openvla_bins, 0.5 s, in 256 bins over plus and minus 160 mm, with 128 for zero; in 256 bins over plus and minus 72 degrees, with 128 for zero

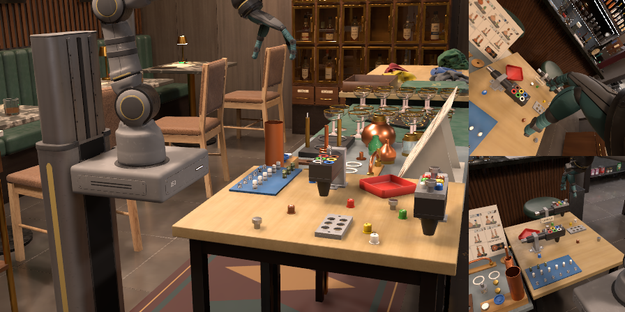R 98 -252 1453, 3 97 25, 92 7 -38, 81, tips 13 -10 103, 20 89 104, 5 90 105. Base. Camera 488, -3 -97 -25

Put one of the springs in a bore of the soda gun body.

130 129 128 128 128 128 255 128 128 128 128 128 128 128 128 128 155 141 128
